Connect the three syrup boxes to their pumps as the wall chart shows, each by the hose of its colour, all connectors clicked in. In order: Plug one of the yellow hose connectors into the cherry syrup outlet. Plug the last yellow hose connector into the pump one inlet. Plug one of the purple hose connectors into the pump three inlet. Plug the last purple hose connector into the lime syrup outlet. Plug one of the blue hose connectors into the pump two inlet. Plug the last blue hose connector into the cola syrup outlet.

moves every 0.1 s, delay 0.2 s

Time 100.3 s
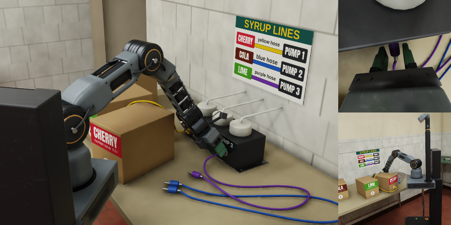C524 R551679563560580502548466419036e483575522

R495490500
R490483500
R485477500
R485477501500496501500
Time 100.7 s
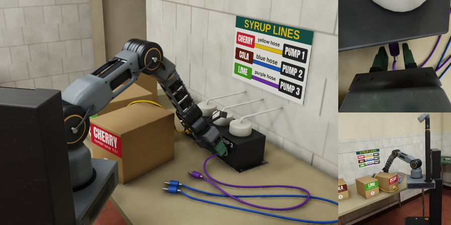C524 R550676563560580502548466419036e481571522

R488483501499488502500
R492489500500482503500
R493491498500480504500
R493492497502479504500
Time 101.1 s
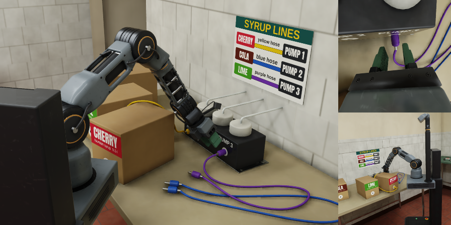C524 R544668564558581509558466426036e478562518

R494492496504478505500
R495494494505478506500
R498494494508478505500
R498496494510479504500
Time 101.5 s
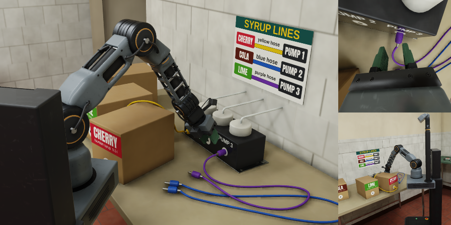C524 R542665563548584526578472444036e478558513

R499497492511478503500
R498500490510477502500
R496503488508476502500
R495504486507476502500
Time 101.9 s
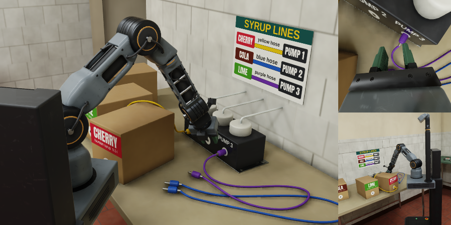C524 R540663560529580553595484473036e484556503

R494506485506475502500
R492508483506475502500
R491509482505475503500
R491509481504475504500
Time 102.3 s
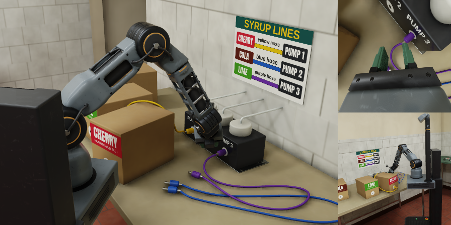C524 R538664555508575566599487503036e490559499

R491510482503475504500
R491511482502475505500
R491511483501476505500
R492511485500477505500
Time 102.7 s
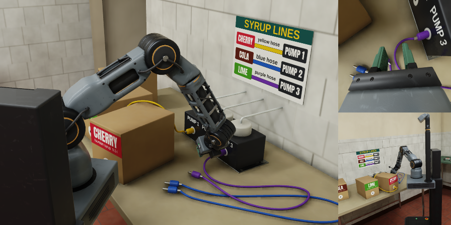C524 R533669546475570567590491543036e498568494

R493509488499479504500
R494508491499482503500
R496506495499485503500
R497505497499488502500
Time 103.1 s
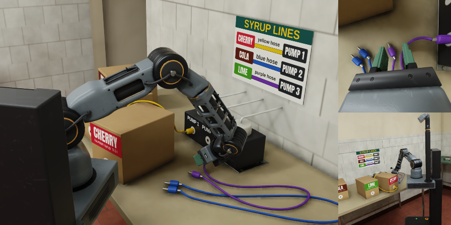C524 R530673540450567555572497570036e502577494

R498504499499491501500
R499503499499494500500
R500501500499497500500
hold
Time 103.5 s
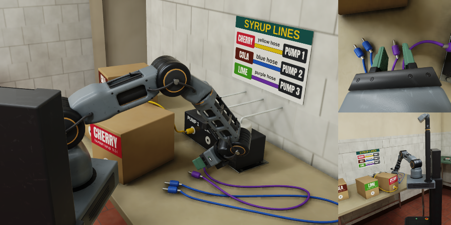C524 R529675538440566545559499580036e503582496

hold
R498507501500498500500
R497515502500496501500
R496519503500496501500
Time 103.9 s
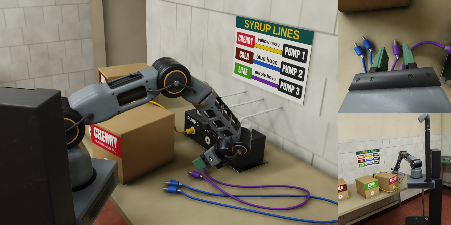C524 R529675538439567543558500582036e504583496

R497518502501496500500
R497517501
R498515501
R498512501
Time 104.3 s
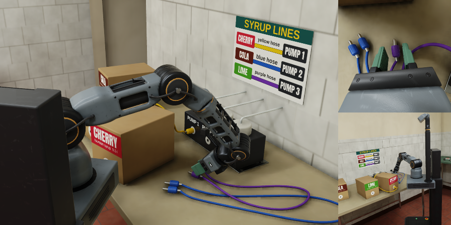C524 R528683539436566540553499585036e505590498

R498509501
hold
hold
R500501500500500500464
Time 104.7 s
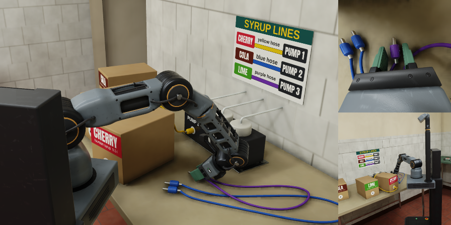C524 R527688540436566540553499585036e505593498

hold
hold
hold
hold
hold
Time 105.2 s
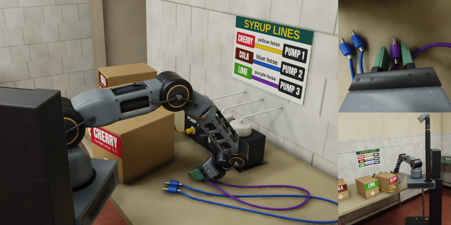C524 R527688539436566540553499585026e505593498

R499501501
hold
R499499501
R500494500
R501487499
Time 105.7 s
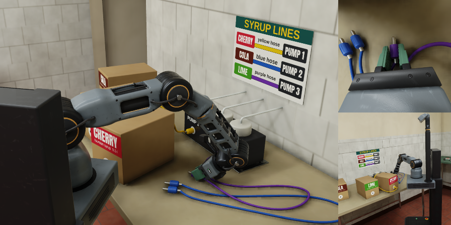C524 R527688540436566540553499585020e505593498

R503482498
R504480498
R503479498
R502484499
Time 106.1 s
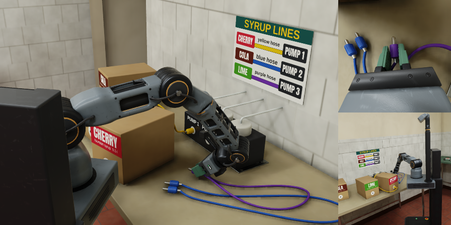C524 R527683540436566540553499585020e504589498

R501492499
hold
R500500500
hold
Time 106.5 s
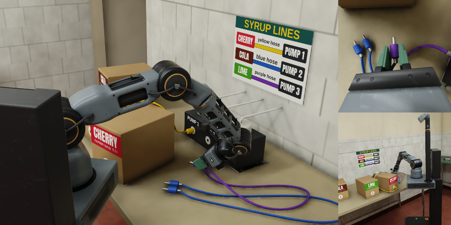C524 R528677539436566540553499585020e504584497

R500497501
R499491503499501500500
R499482505499503500500
R499474507499504500500
R499463510500505500500
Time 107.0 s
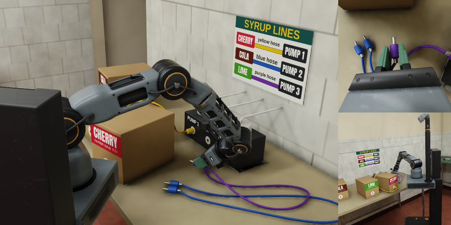C524 R528674540437566540554500584020e503581497

R499451514500507500500
R498441517501509498500
R498433519502511497500
R498429519503513497500
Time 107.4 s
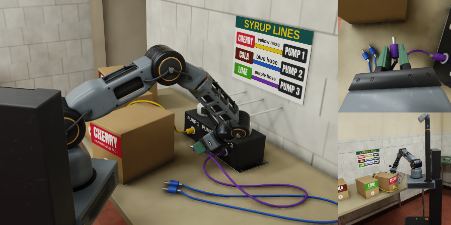C524 R528657545441567546561500579020e496566496

R497428518503513496500
R494429516504514496500
R490429513505515496500
R483429509505515497500
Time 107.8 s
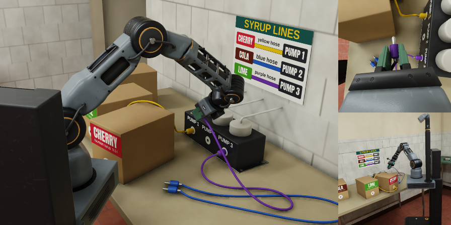C524 R527630552453568557573494568020e485551494

R476431504505516497500
R466438499504516499500
R455446492503515500500
R445458487502512502500
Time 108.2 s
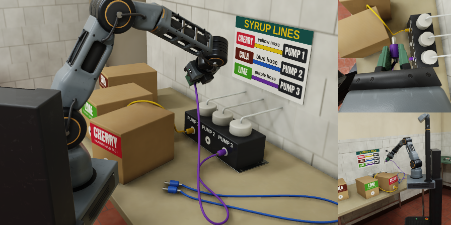C524 R520600556472566570586485548020e464535486

R438470483501509503500
R433481481499504504500
R430490480498498504500
R428497480497494505500
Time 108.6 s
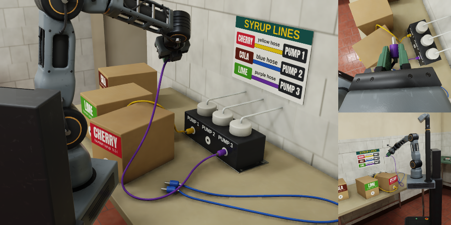C524 R498581552486563576594485530020e436527471

R427503481497491505500
R426509485496488505500
R426514490496486506500
R428518500496486507500
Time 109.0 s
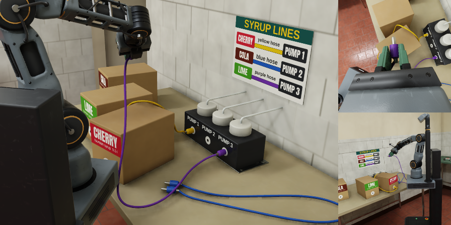C524 R463580543476564573593493537020e412532450

R430520511497488507500
R434524522496492506500
R438528529495497505500
R444535532495502503500
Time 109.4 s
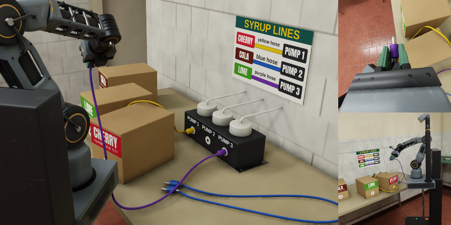C524 R436587545460564565586502551020e416534440

R449542531494506500500
R457549529493511496500
R466554528493515493500
R475557528495519491500
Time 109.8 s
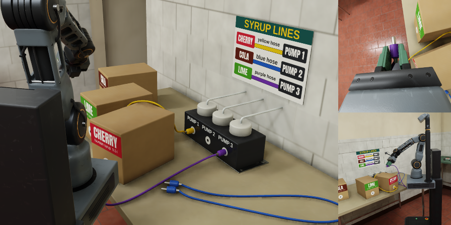C524 R412601558458567561587509549020e433528452

R481558530497522490500
R487557531499525490500
R492555533501528491500
R497553533503530493500
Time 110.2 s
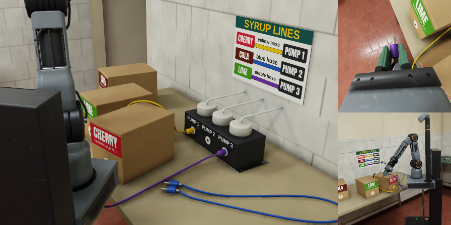C524 R401628572488576564598500519020e425529489

R500551533504530494500
R503548531505530496500
R505547528505531497500
R507545525506530498500
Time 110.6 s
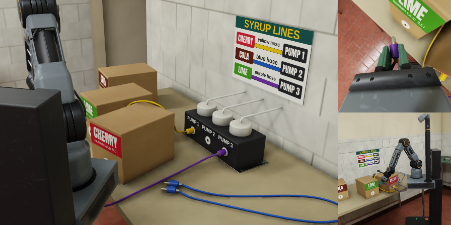C524 R400649586524573564596491475020e409545514

R509542522507528499500
R510537519507525499500
R510532516506522500500
R508525512505517500500
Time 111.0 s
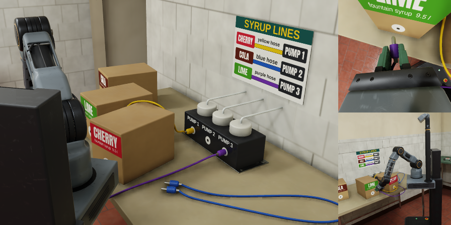C524 R404666596552566554577493436020e400565529

R506517509504512500500
R505511506503509501500
R504508504502507501500
R502505502502504500500
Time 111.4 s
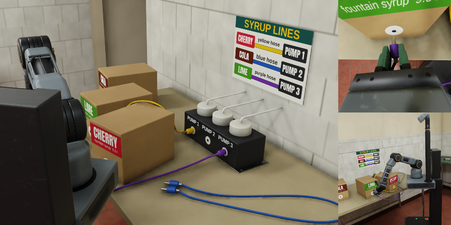C524 R407676601563563545560498420020e399576535

R501502501
hold
R500500500
hold
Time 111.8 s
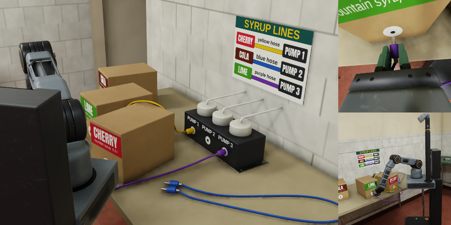C524 R408677602566562543555500417020e399578535

hold
R503500502497500504500
R505500504495500508500
R505500504496501506500
R505500503
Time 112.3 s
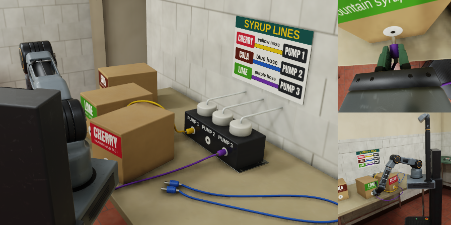C524 R409678602563565542556500417020e401577536

R504501503
R505500503
R505500503
R504500503
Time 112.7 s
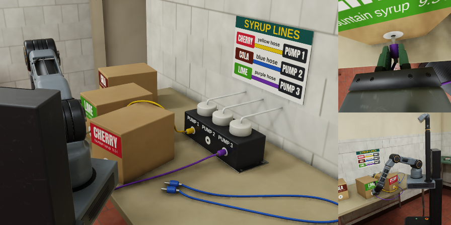C524 R411678604561568540555500416020e402577537

R503500502
R502501502500499501500
R501501501
hold
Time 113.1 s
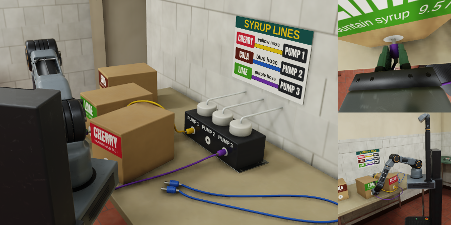C524 R412678604561568540555500416020e403577537

hold
R503500503
R506500505
R508500506
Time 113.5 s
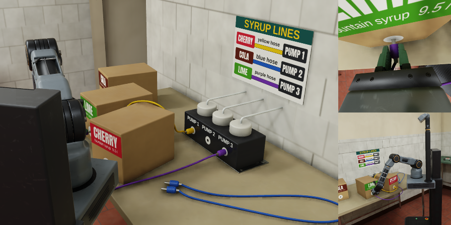C524 R412678604561569540555500417020e403576537

R508500507
R509500507
R510500508
R509500507
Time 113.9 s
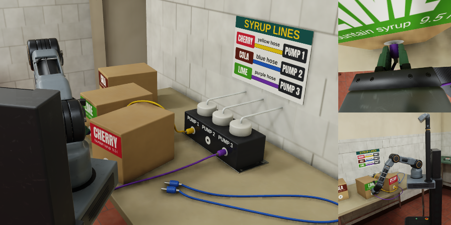C524 R414678606560569540555500417020e405577537

hold
R504500504
R501500502
R499500501
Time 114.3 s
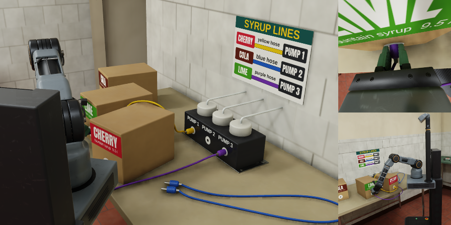C524 R415678606560570540556500417020e405577538

R498500500
hold
R498500500
hold
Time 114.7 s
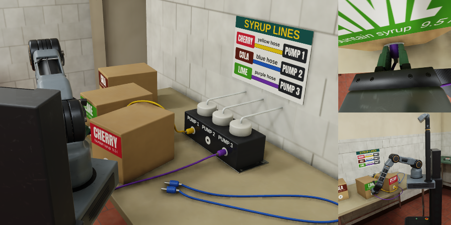C524 R415678606560569540555500417020e405577538

hold
R498499500500500500516
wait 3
R499500499
hold
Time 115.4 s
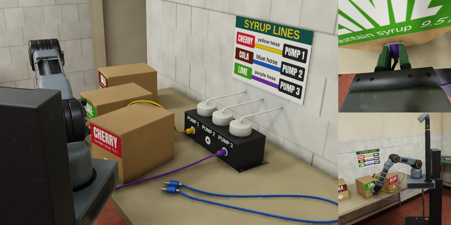C524 R415678606561569540555500417025e405577538

R501496499
R498489497
R494480495
R490473493500499500500
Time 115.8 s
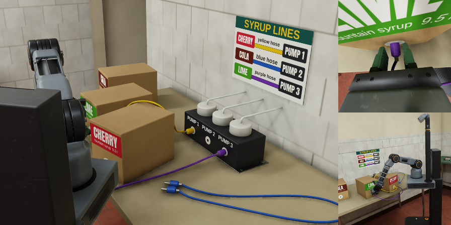C524 R414677606561569540555500417036e405576537

R489468489498494500500
R491464485496486501500
R497460481495479501500
R504458478495476500500
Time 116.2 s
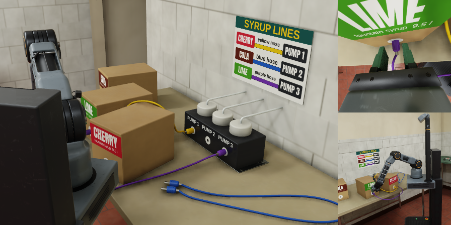C524 R410666603559569542558499419036e404567532

R512457476495476500500
R519458474496477500500
R527460473497477501500
R533463472497478501500
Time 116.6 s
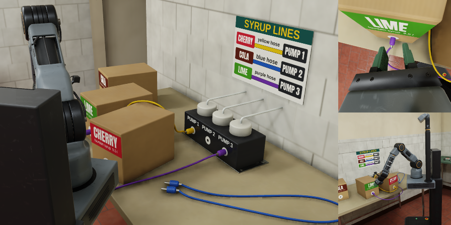C524 R412646592540574555584495446036e415542513

R539466472498481502500
R545471472499484502500
R540479476499488502500
R528489484499493502500
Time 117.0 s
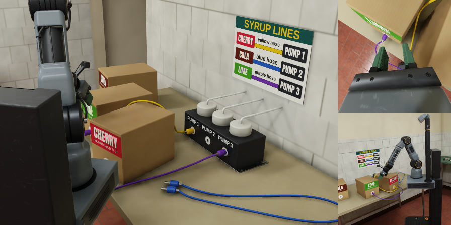C524 R427631580520576562597496475036e430529490

R518495492500497501500
R515497494500498501500
R515497493
R516496493500499501500
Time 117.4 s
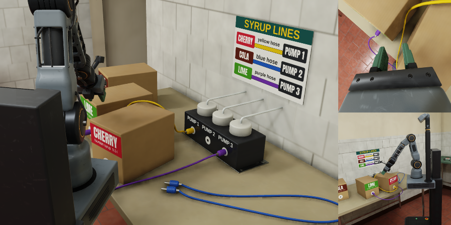C524 R437626573512577563599498484036e433527482

R516496494500498501500
R515497492500498501500
R516497491500498501500
R525497488501497501500
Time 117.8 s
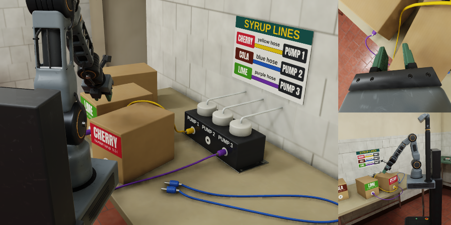C524 R444625570508577563599500488036e434527477

R537497484501496502500
R548500479501494502500
R554503476501492500500
R554510474499489499500
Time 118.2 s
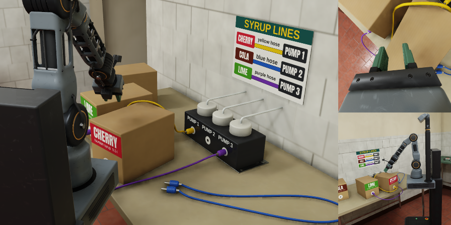C524 R457623563503577564600502493036e434527474

R553515473498486498500
R550521473497483498500
R546526473497481499500
R541531473497478499500
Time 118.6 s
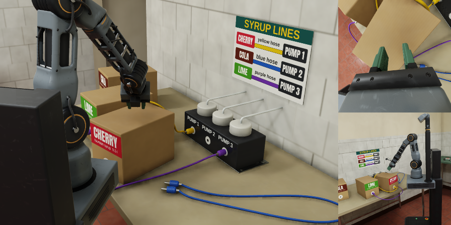C524 R479628551492577563599501511036e444528480

R538535473497475499500
R534538475498474499500
R529539477499473500500
R524538479499473500500
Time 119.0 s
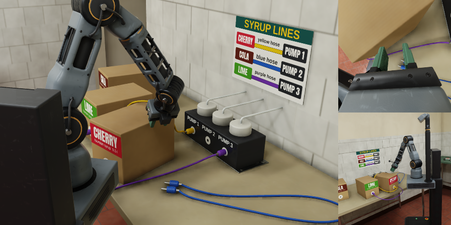C524 R496641539472579554590502544036e467536487

R520538481500473500500
R516537484501474500500
R513535486502475501500
R509531489502477501500
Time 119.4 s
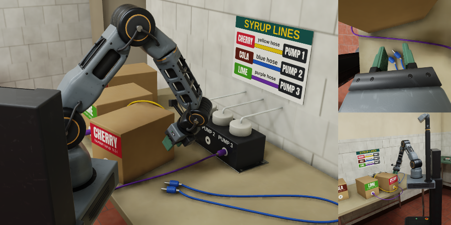C524 R505657530452579539565502576036e486551492

R506528491501480501500
R503522494501484501500
R501518496501487501500
R501513498501491500500
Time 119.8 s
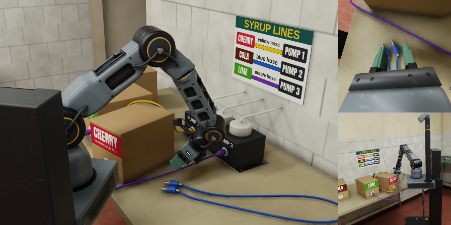C524 R509670525440577523537501593036e495564495

R501509499500494500500
R500504499500496500500
hold
R500500500500500500500
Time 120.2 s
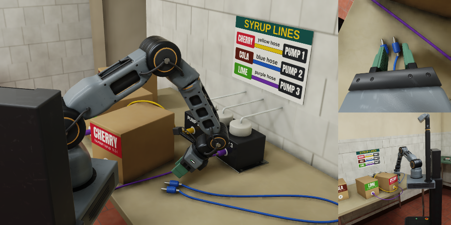C524 R509675524437576516525500597036e497568497

hold
R500501500500500500492
R499506500500498500500
R498514501500496500500
R497518502500495501500
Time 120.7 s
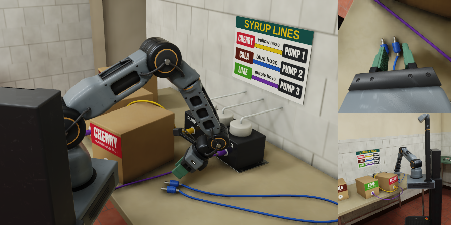C524 R509676524437576516524500597036e497569497

R497519502500495501500
R497518501500496500500
R498516501
R498513500
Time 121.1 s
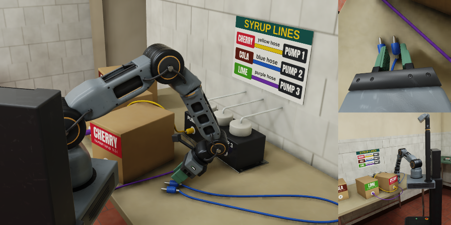C524 R508683525435575511517500599028e499575500

R498510500
R499505500
hold
R500503500500500500472
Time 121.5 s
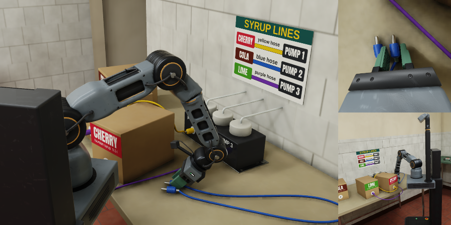C524 R507688525435575511516500599028e500578501

hold
hold
hold
hold
hold
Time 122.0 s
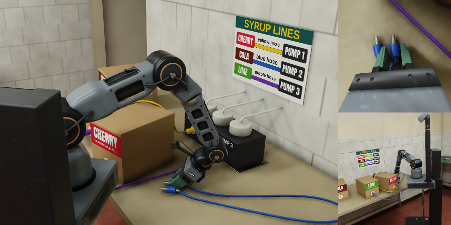C524 R507688525435575510516500599025e500578501

R500501501
R500496501
R501490501
R502483500
